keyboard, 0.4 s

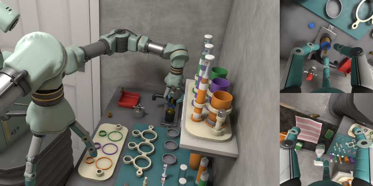R -158 445 433, 0 100 0, 37 0 93, 142, tips 0 -82 147, 71 41 147, -71 41 147. L 201 707 1082, -1 100 0, -68 -1 -73, 44, tips 0 30 146, 26 -15 147, -26 -15 147. Base. Camera 841, 3 53 85, 100 -7 0

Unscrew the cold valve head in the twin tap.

L> f25 x10 thumb 0 -5 0 index -5 2 0 middle 5 3 0
